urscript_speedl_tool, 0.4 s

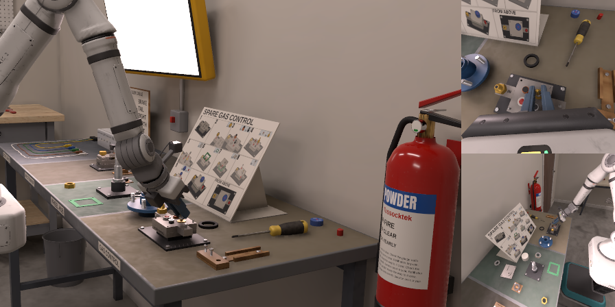R -107 396 1340, 42 75 52, 77 1 -63, 12. Camera 465, 1 18 98, 100 -3 0

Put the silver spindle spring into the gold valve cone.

speedl(in_tool([-0.006, 0.000, 0.008, 0.00, 0.01, 0.00]), a=5)
rq_move(204)
